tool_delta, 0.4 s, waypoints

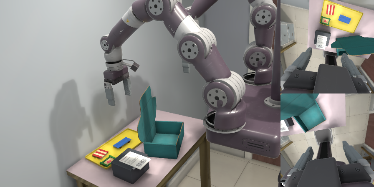R 185 400 1181, 0 100 0, 59 0 81, 94. L -134 440 1017, 0 100 0, 59 0 81, 94. Base. Camera 777, -5 39 92, 99 12 0

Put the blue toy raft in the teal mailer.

R500500500500500500500 L500500500500500500500 B564483483
